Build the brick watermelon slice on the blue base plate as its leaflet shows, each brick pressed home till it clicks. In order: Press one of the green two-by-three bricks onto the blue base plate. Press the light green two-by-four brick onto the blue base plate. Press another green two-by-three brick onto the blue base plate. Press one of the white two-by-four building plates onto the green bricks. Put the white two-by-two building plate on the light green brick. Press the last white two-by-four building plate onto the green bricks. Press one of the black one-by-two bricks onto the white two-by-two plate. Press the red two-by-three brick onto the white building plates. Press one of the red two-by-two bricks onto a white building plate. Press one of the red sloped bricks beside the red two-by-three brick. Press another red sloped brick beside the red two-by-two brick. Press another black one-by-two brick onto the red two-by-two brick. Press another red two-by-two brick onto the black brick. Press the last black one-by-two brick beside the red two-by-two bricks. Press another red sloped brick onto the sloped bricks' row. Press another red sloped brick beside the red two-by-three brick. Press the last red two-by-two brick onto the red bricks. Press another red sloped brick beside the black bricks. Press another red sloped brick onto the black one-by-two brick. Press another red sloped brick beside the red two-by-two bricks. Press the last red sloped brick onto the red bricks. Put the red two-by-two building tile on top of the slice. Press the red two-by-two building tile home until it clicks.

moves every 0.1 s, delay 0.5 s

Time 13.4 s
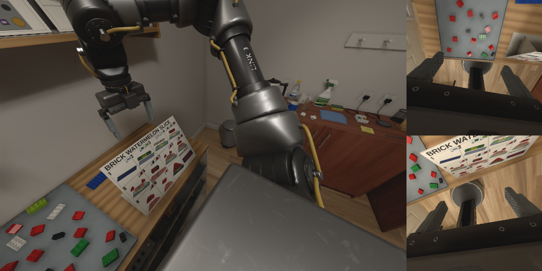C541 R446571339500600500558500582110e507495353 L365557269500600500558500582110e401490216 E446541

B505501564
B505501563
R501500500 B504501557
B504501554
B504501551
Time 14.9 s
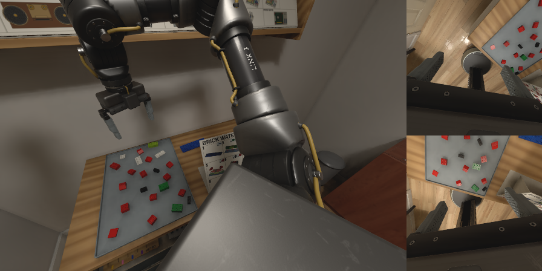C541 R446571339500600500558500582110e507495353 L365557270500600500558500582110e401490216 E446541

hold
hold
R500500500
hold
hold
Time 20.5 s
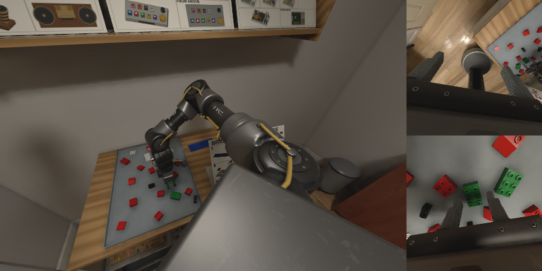C541 R458666345500600499539499408046e498561374 L365557270500600500558500582110e401491217 E446541

R499509500501499500500
R499511500
R499511500
R500508499
R501504499500500500460
R501501500500500500460
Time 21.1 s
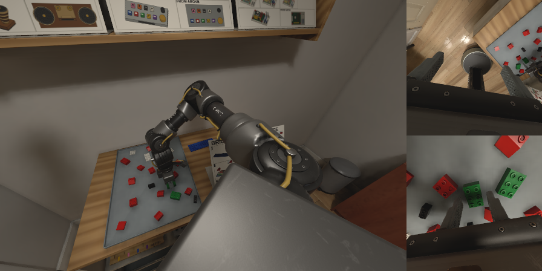C541 R458668345500600500539500408046e497562373 L365557270500600500558500582110e401491217 E446541

R501501501500500500460
R501500500500500500469
R500500500
hold
hold
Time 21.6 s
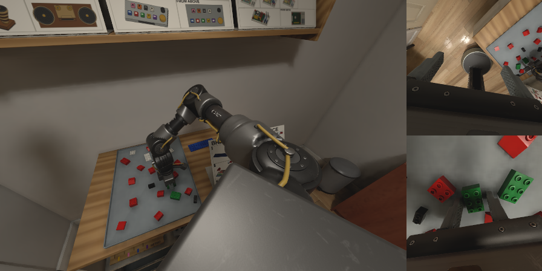C541 R458672345500600500539500408031e496565373 L365557270500600500558500582110e401491217 E446541

R500500500
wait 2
R500494500
R500487500
R500479500
R502475502
R505481512
R509492523
R515498538
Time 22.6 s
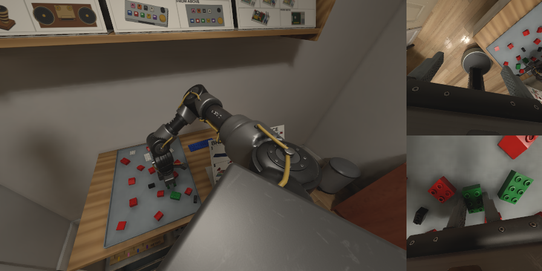C541 R458670345500600501539500408030e497563373 L365557270500600500558500582110e401491217 E446541

R520500552
R524500560e543503510
R526500563500499501500e541501508
R527500564e533498506
R525500563
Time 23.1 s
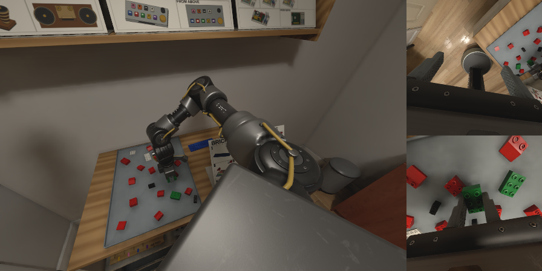C541 R460662352500600500540500408030e506557377 L365557270500600500558500582110e401491217 E446541

R524500562
R523501561
R521504555501499500500e503511501
R518507545
R513511532
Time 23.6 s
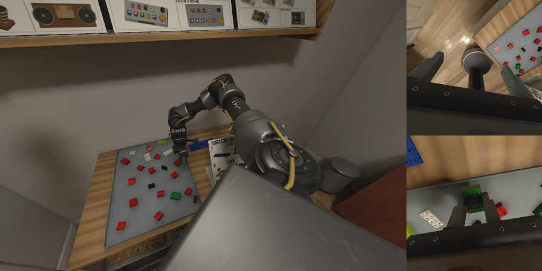C541 R473662385500600500540500408030e524557381 L365557270500600500558500582110e401491216 E446541

R507512521
R504509510
R501505503
hold
hold
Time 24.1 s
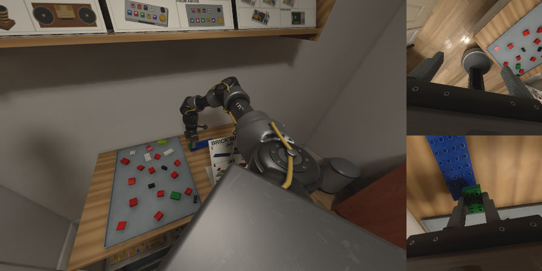C541 R484664413499600500541500409030e525562381 L365557270500600500558500582110e401491216 E446541

hold
R499504499
R498508499
R499508499
R500505500
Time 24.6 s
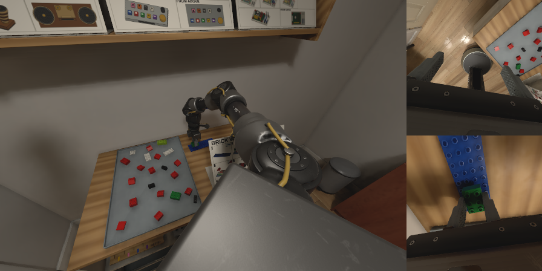C541 R486667417500600500541500409030e524564380 L365557270500600500558500582110e401491217 E446541

R500503500
R500504499
R500510499
R500515499
R500517499
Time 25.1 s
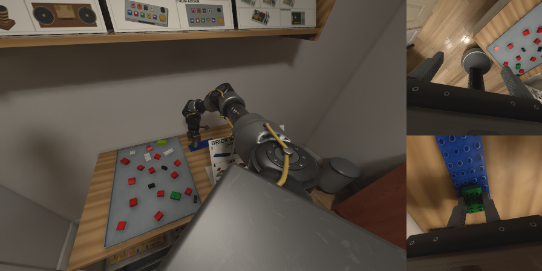C541 R486670417500600500541500409030e523566380 L365557270500600500558500582110e401491217 E446541

hold
hold
R500508499
R500500499
R500495499
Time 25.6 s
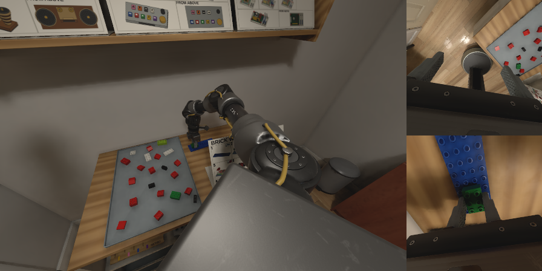C541 R485671419499600502541502409030e521567382 L365557270500600500558500582110e401491218 E446541

R500490499
R501490499
R501494499500500499500
hold
hold
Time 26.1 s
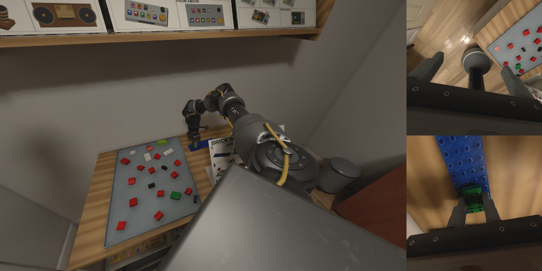C541 R485670416500600500541500409030e523565379 L365557270500600500558500582110e401491216 E446541

hold
hold
R500499499
hold
R500499499
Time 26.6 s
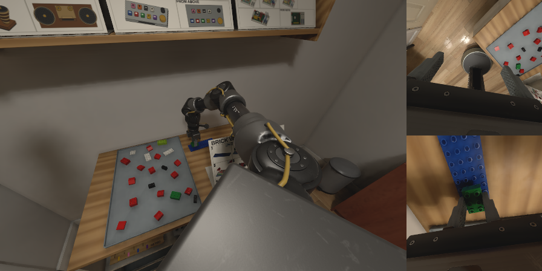C541 R486667417500600500541500409030e523564380 L365557270500600500558500582110e401491217 E446541

R500499499
hold
hold
hold
R499504500
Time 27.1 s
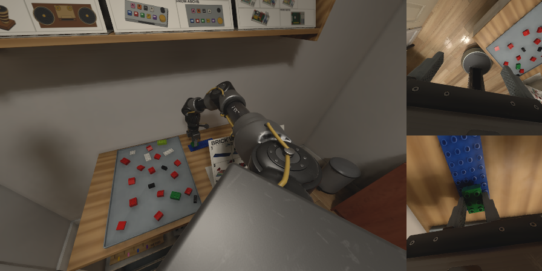C541 R485667417500600500541500409030e523564380 L365557270500600500558500582110e401491217 E446541

R498508500
R499508499
R500505499
R500503500
R500504500
R500509499
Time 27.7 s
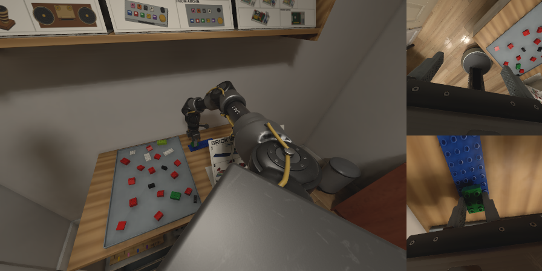C541 R485668417500600500541500409030e522565380 L365557270500600500558500582110e401491217 E446541

R500514499
R500515499
hold
hold
R501505499
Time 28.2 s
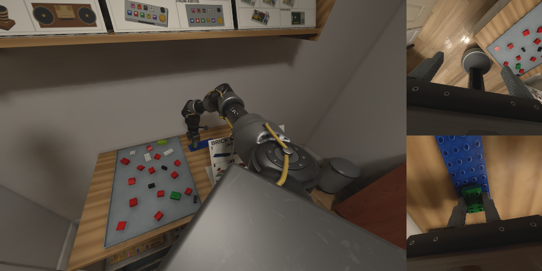C541 R485670417500600501541501409030e521566380 L365557270500600500558500582110e401491217 E446541

R501497499
R500495500
R500495500
hold
hold
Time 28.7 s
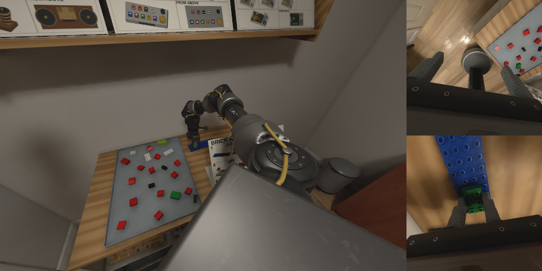C541 R485670418500600501541501409030e521567381 L365557270500600500558500582110e401491218 E446541

R500501501
R500504502
R500505501
R500505499
R500509498
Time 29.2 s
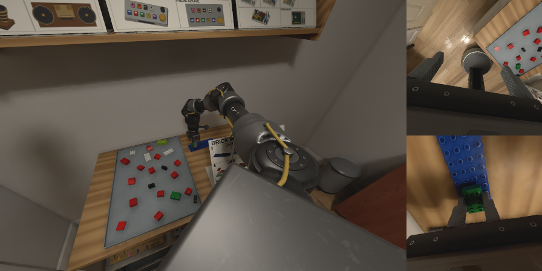C541 R485669417500600500541500409030e522565380 L365557270500600500558500582110e401491217 E446541

R500514499
R500515499
hold
hold
hold
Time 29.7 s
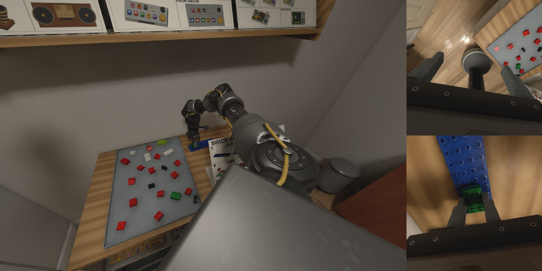C541 R485670417500600500541500409030e521567380 L365557270500600500558500582110e401491217 E446541

R501507499
R501499499
R500494499
R500490499
R500490498
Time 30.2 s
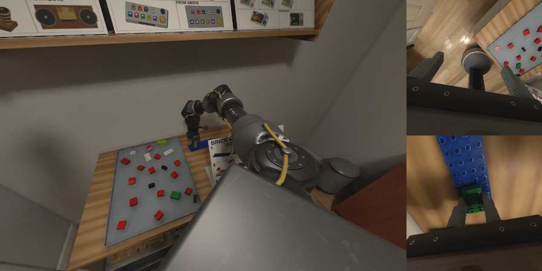C541 R485671418500600501541501409030e520567381 L365557270500600500558500582110e401491218 E446541

R501494499
R500498500
hold
hold
hold
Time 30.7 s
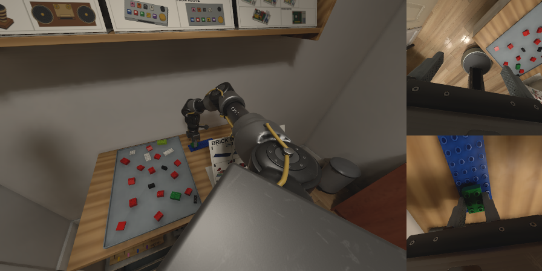C541 R485668417500600500541500409030e523564380 L365557270500600500558500582110e401491216 E446541

R500504498
R500508497
R500507498
R500505500
R500504500
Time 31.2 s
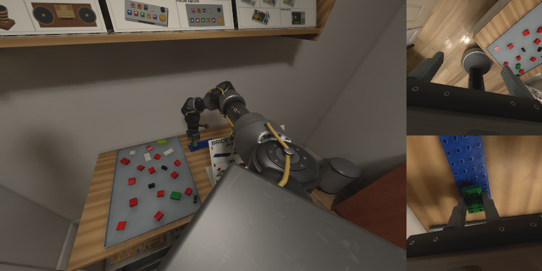C541 R485667417500600500541500409030e523564380 L365557270500600500558500582110e401491216 E446541

R500504500
R500509500
R500514500
R500515500
hold
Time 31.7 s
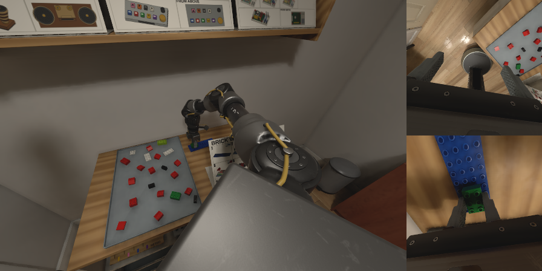C541 R485670416500600500541500409030e522566380 L365557270500600500558500582110e401491216 E446541

hold
R500505500
R501497500
R500495500
R500495499
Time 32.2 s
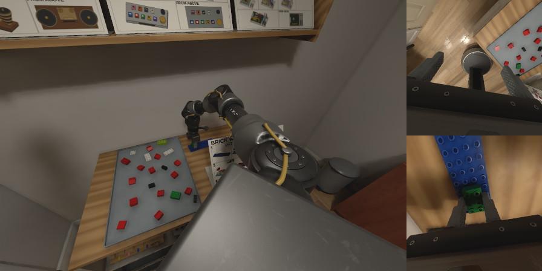C541 R485671418500600502541501409030e521567382 L365557270500600500558500582110e401491218 E446541

R500496498
R500498499
R500501501
R500504501
R500505501
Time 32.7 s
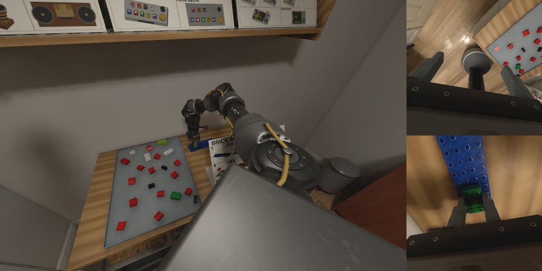C541 R485670416500600500541500409030e523565379 L365557270500600500558500582110e402491216 E446541

R500506500
R500509499
R500514499
R500515499
hold
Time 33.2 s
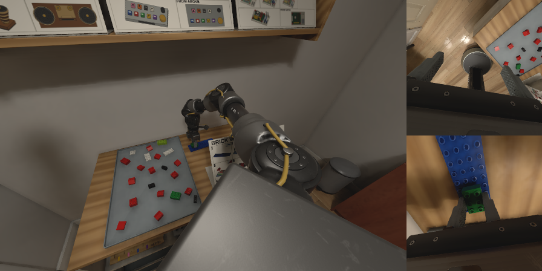C541 R485670416500600500541500409030e522566380 L365557270500600500558500582110e401491216 E446541

hold
hold
R501505499
R501497499
R501495500
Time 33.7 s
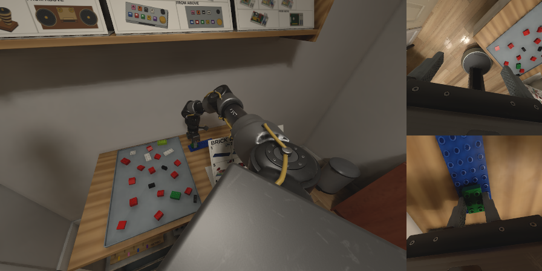C541 R485671418500600501541501409030e520567381 L365557270500600500558500582110e401491218 E446541

R500495499
R500496498
R500498498
R501502499
R501505500
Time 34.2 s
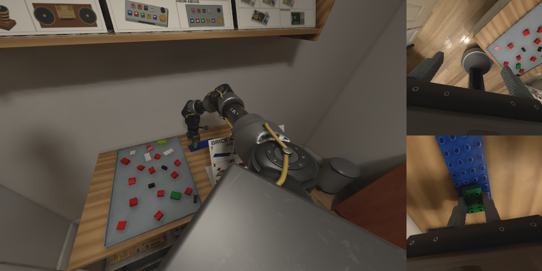C541 R485670416500600500541500409030e522566380 L365557270500600500558500582110e402491216 E446541

R500505501
R500505500
R500509499
R500514499
R501515499
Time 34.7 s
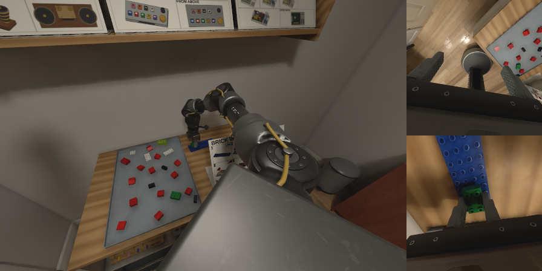C541 R485670416500600500541500409030e523566380 L365557270500600500558500582110e401491217 E446541

hold
R501511500499499500500
hold
hold
R500504500
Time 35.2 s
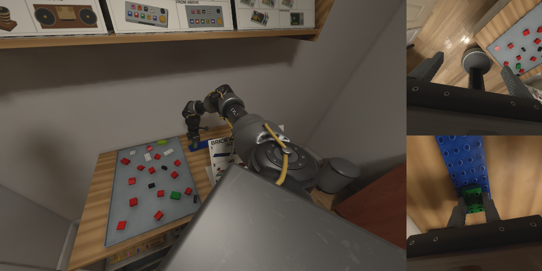C541 R485672418500600501541501409030e521568381 L365557270500600500558500582110e401491218 E446541

R500498500499499500516
hold
R500499499
hold
R500497499
R500493500
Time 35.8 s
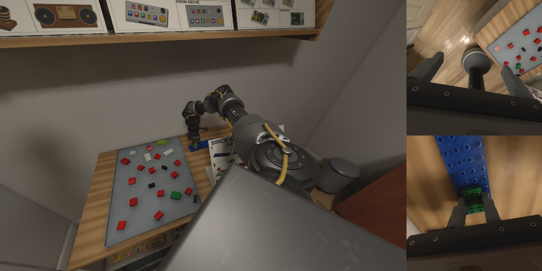C541 R485671416500600501541501409030e522567380 L365557270500600500558500582110e401491217 E446541

R500488500
R501482500500501500500
R500478500500503500500
R500483500500510500500
R499492500500518500532
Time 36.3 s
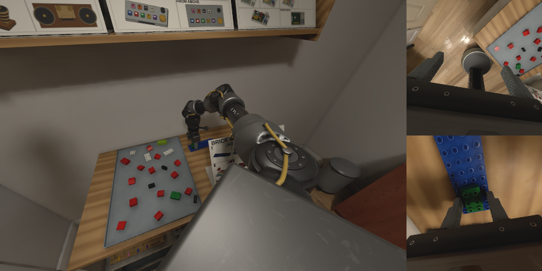C541 R485670416500600500542500409046e523566380 L365557270500600500558500582110e401491217 E446541

R500499502500528500500
R500500503500537500500
R500500502499542500500
R499498502500543500500
R499498501500544500500
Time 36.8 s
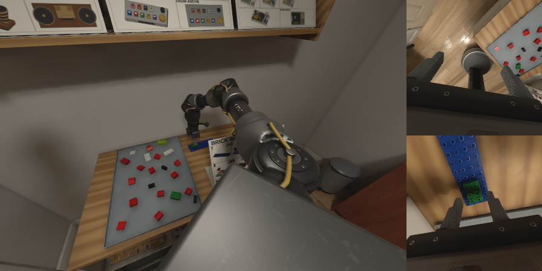C541 R485662417500600500528500404046e526562381 L365557270500600500558500582110e401491217 E446541

R499498502500545500500
R500499502500545500500
R499498502500544500500
R500498502500544500500
R499497502500544500500
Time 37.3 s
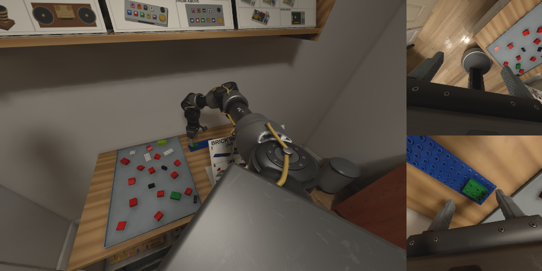C541 R485661418500600500455500411078e526565381 L365557270500600500558500582110e401491217 E446541

R499497502500544500500e497501500
R499497502500545500500
R499496502500545500500
R500497502500545500500e497500501
R500497502500544500500
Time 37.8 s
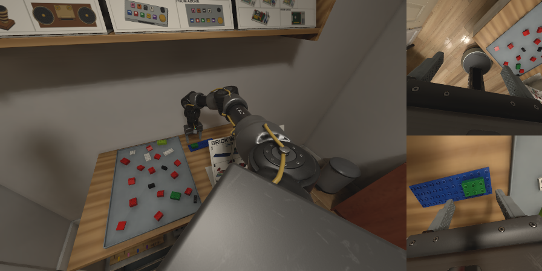C541 R485660419500600500404500473078e526568380 L365557270500600500558500582110e401491217 E446541

R499497502500544500500e497498500
R499497502500544500500
R499496502500544500500e496496501
R499497501499544500500e497496499
R499497502500544500500
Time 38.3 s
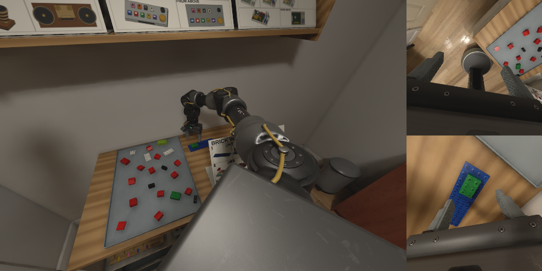C541 R484659420500600500416500554078e525568380 L365557270500600500558500582110e401491217 E446541

R500497502500545500500e497499501
R500497502500545500500
R499497502500544500500e497496500
R500498502500545500500
R499498502500544500500e496497500
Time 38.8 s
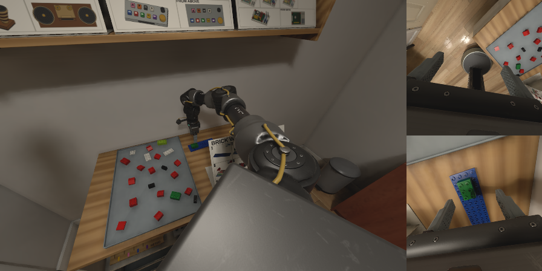C541 R484657421500600500482500598078e523568380 L365557270500600500558500582110e401491217 E446541

R500498502500544500500
R499498502500545500500e497498499
R500499502500543500500
R499498502500540500500e496500500
R499500501500536500500
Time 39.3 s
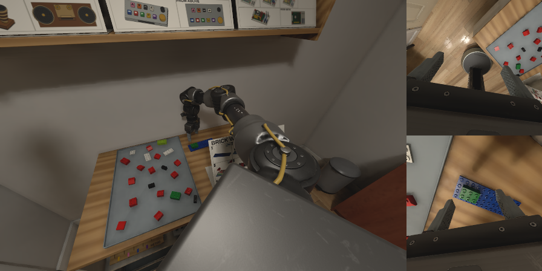C541 R484656422500600500560500580078e522566380 L365557270500600500558500582110e401491217 E446541

R499500501500528500500e498499499
R500500501500520500500
R500499501500511500500
R500500500500505500500
R500500499500502500500
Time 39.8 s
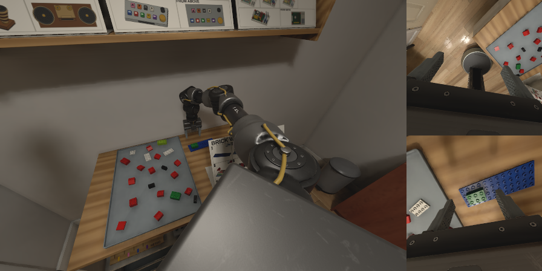C541 R483655424500600500599500515078e520567380 L365557270500600500558500582110e401491217 E446541

hold
hold
hold
hold
hold
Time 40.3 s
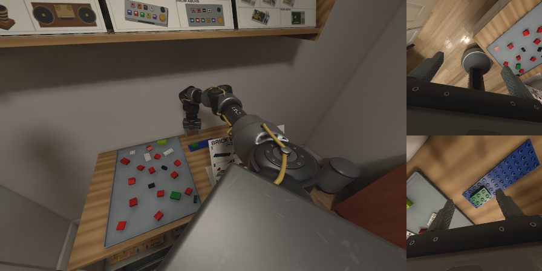C541 R483655424500600500600500494078e519566380 L365557270500600500558500582110e401491217 E446541

R501500501
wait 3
B500500505
B500500518
R498499499 B500500536
L498500497 B500500551
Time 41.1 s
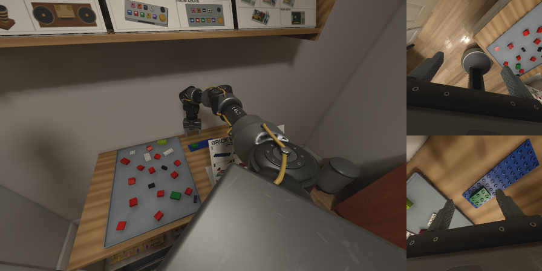C541 R483655424500600500600500494078e519566380 L365557270500600500558500582110e401491217 E446541

R496498498 B500500559
L498501496 B500500560
L500500498 B500500552
B500500540
R503501501 B500500523
